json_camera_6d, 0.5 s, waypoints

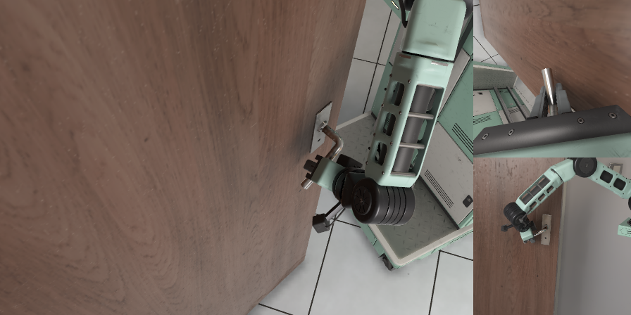R 154 22 1008, -34 -21 92, -82 -41 -40, 16. Camera 1872, -4 -48 -88
{"arm": {"position": [0.154, 0.022, 1.008], "rotation": [-0.464, 0.885, 0.036, -0.820, -0.414, -0.396], "gripper": 0.016}}

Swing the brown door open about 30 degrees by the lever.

{"arm": {"position": [0.159, 0.034, 0.990], "rotation": [-0.554, 0.816, -0.167, -0.711, -0.568, -0.415], "gripper": 0.000}}
